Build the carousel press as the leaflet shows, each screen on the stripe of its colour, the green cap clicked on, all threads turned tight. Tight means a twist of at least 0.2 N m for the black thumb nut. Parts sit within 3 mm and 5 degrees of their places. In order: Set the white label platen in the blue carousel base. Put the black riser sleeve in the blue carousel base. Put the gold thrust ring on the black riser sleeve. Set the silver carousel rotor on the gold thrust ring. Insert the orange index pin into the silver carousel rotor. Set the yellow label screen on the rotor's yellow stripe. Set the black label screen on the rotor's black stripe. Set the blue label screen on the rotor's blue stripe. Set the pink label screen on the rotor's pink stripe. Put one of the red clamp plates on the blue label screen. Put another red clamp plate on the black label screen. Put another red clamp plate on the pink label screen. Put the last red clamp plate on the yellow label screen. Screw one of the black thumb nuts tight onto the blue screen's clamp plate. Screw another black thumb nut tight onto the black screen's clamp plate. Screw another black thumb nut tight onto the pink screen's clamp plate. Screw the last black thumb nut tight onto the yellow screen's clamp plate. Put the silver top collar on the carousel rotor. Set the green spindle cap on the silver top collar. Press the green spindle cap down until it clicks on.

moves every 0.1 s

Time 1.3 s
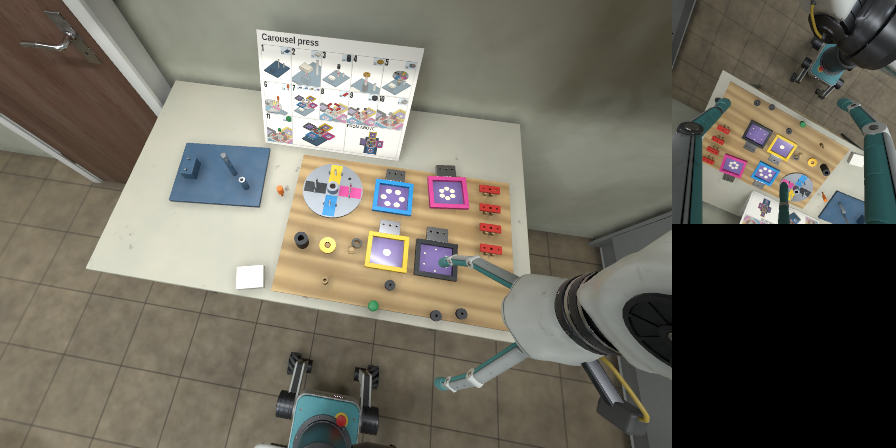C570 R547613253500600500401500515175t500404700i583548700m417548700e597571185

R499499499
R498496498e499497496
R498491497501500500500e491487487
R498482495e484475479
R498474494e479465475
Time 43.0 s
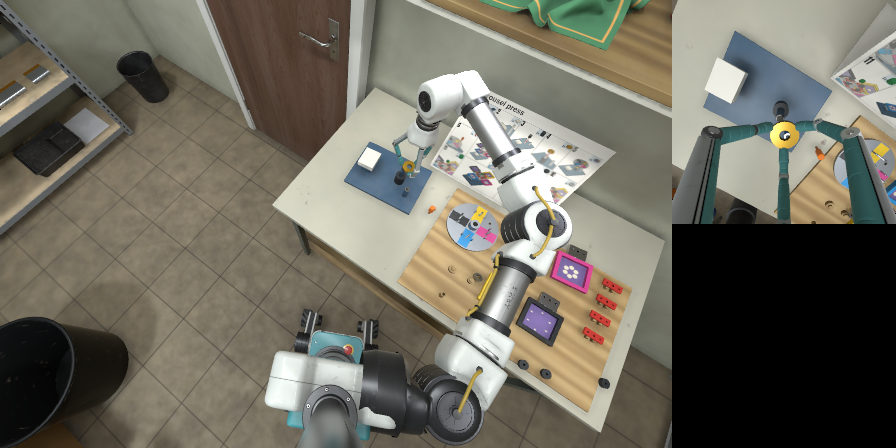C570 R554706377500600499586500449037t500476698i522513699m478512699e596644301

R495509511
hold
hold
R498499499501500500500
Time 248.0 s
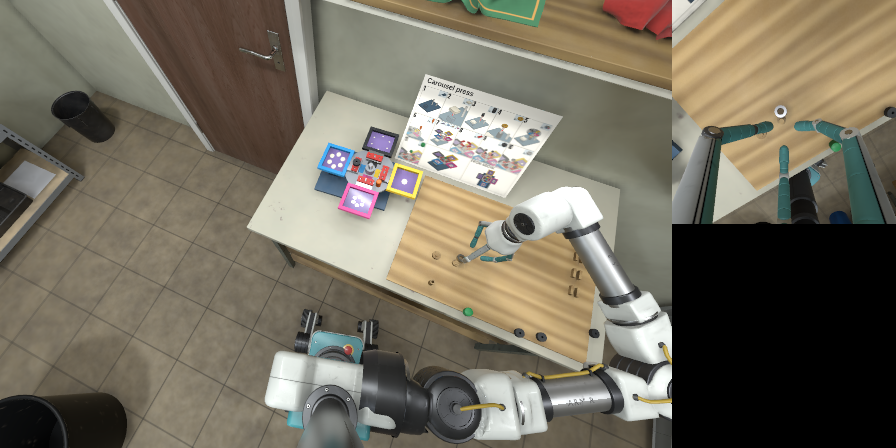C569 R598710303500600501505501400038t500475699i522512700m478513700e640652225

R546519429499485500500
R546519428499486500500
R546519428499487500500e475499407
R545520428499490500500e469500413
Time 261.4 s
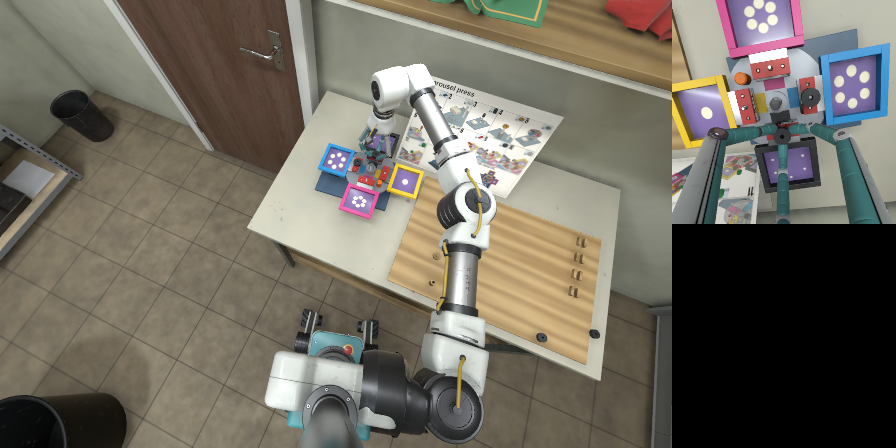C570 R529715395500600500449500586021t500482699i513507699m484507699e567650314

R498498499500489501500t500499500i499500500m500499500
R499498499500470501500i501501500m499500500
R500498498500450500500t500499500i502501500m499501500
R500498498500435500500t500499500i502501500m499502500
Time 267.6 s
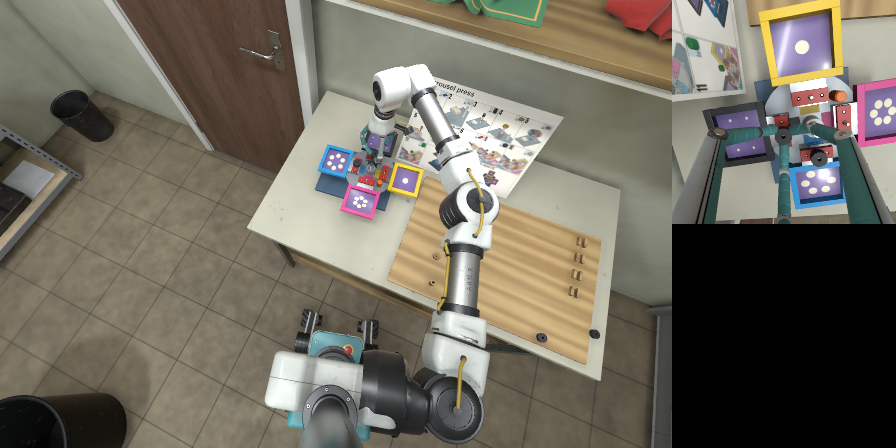C570 R529715394500600500411500455020t500483698i513507698m485509699e568649314

R498497499500574500500
R499497499500575500500
R499498499500575500500t500514496i481494493
R500498499500575500500
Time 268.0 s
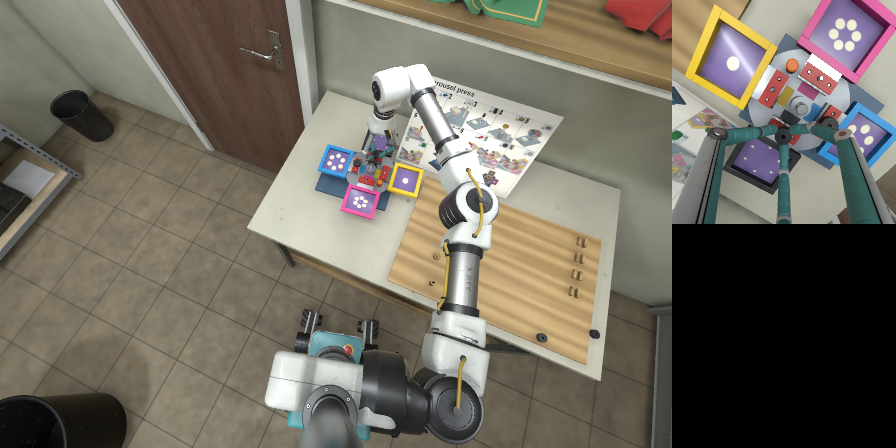C570 R528715394500600500407500537020t500483698i513507698m485509699e567649313

R500497499500570500500
R500497499500551500500t500508498i487498496m511488495
Rm512487494
Ri488498496m511489495
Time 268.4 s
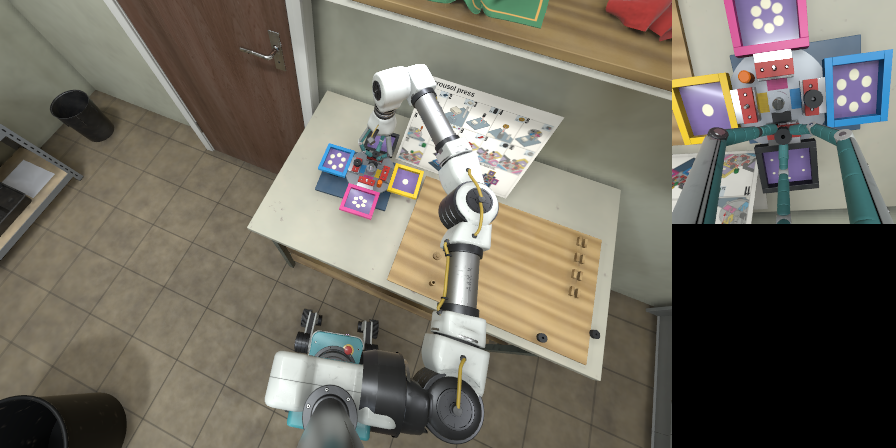C570 R529715394500600500447500585021t500482699i512508698m484508699e568650313

Ri489497496
hold
hold
Ri490496496m513491495
hold
hold
R499497498
Ri490495496m513492495
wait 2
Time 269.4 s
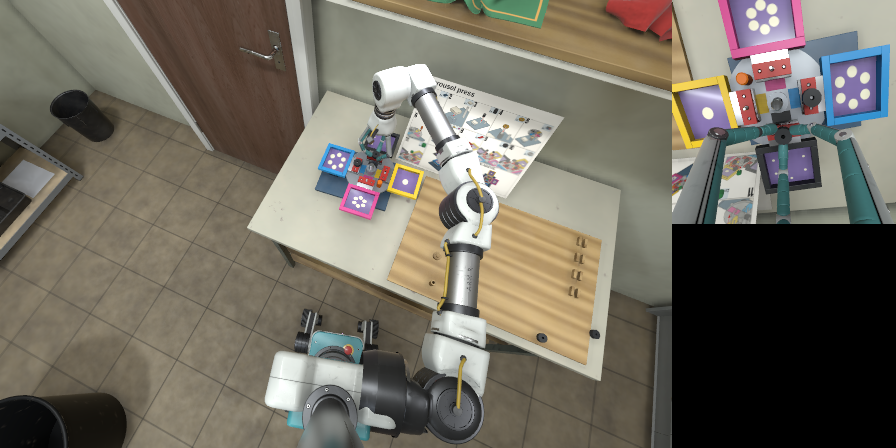C570 R529715394500600500449500586021t500482699i513508698m484508699e568649313

R499496499500496500500t500504499i495497499m507496498
R499495499500489500500t500501500i500501500m500499500
R499495499500470500500t500499500i501501500m499500500
R499496498501450500500t500498500m499501500
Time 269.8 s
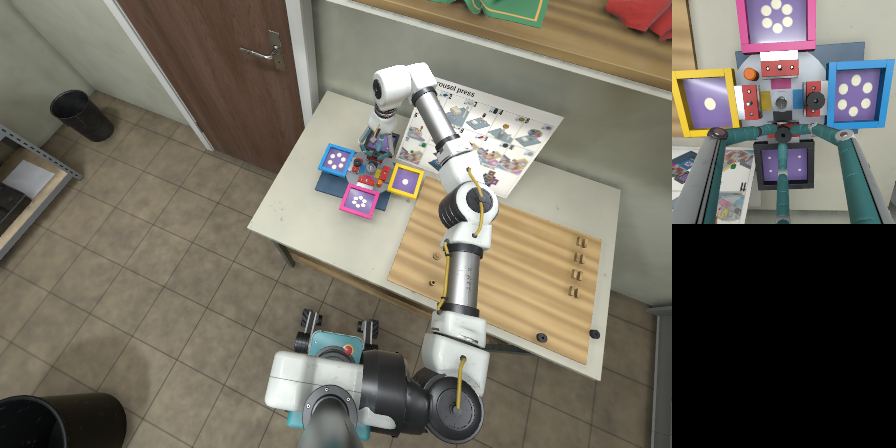C570 R529714394500600499439500579024t500481699i514510699m482508700e568649313

R499498498501435500500t500498500i502500500m499502500
R499500498500429500500
R499500499500427500500
R498499499500427500500i502501500
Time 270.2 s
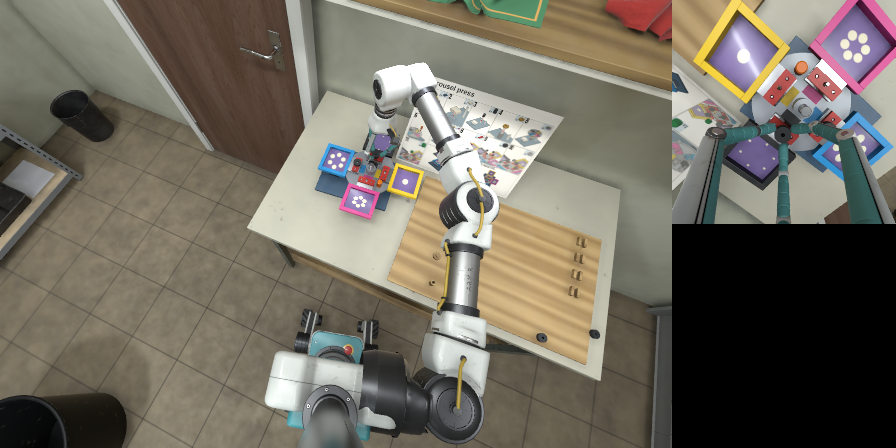C570 R529714394500600500401500515027t500479699i515510699m481510700e568649314

R499499499500426500500t500499500i503502500m499501500
R499498499500426500500
R499499499501426500500
R499499499501426500500t500499500
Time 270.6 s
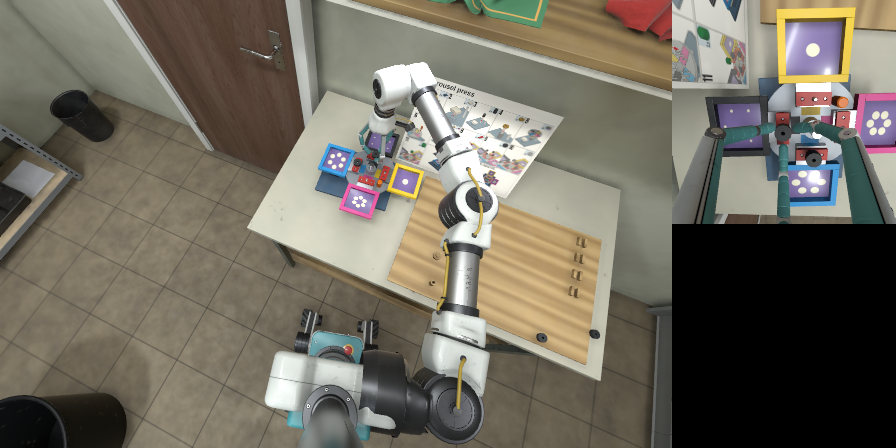C570 R529714394499600500430499429031t500478699i518511699m480511700e567649314

R500499498501426500500i501500501
R500499498500426500500
R499498499500426500500
R498498499500426500500m500501500
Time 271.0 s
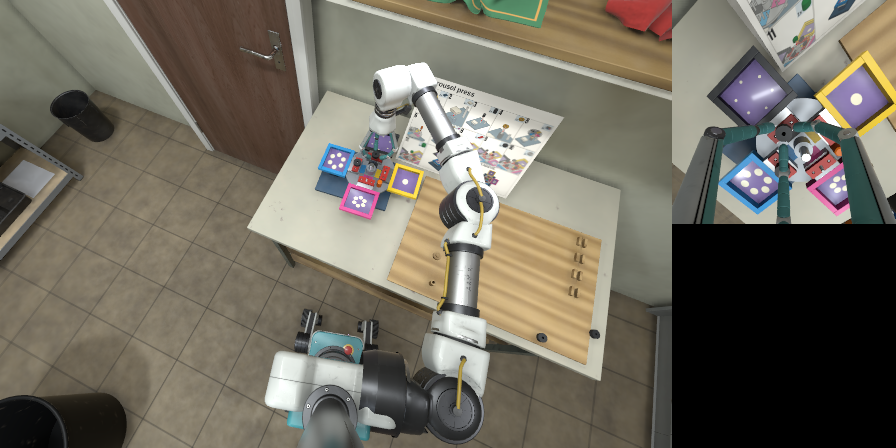C570 R529714394500600499506499400033t500477699i519512700m480511700e568649314

R498498499501426500500
R499499498501426500500
R500499498501426500500
R499499499500427500500
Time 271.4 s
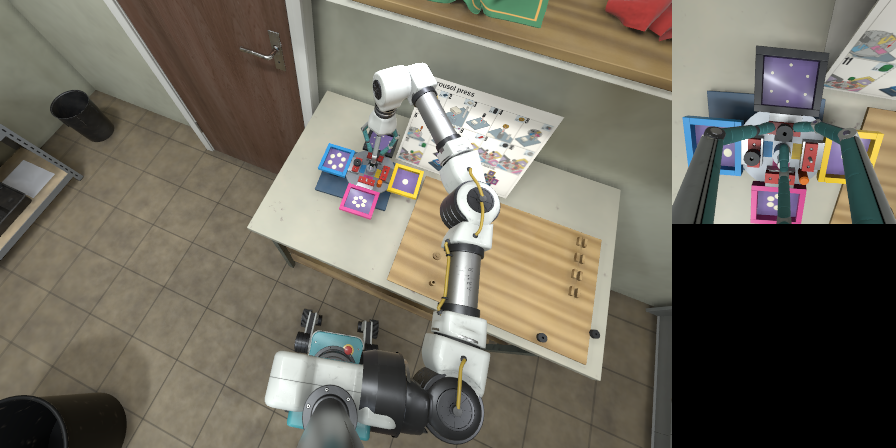C570 R529714394500600500578500438033t500477699i519512700m480512700e568648313

R499499499500427500500
R498498499500426500500
R499498498500426500500
R499498498500426500500
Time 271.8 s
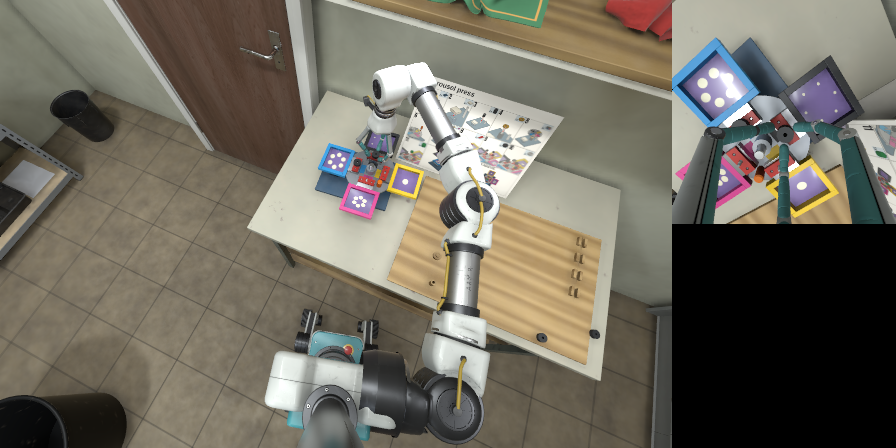C570 R529714394500600500600500506033t500477699i519512700m480512700e568648314

R499499499500426500500
R499499499500426500500
R499499499500426500500
R499499499500426500500
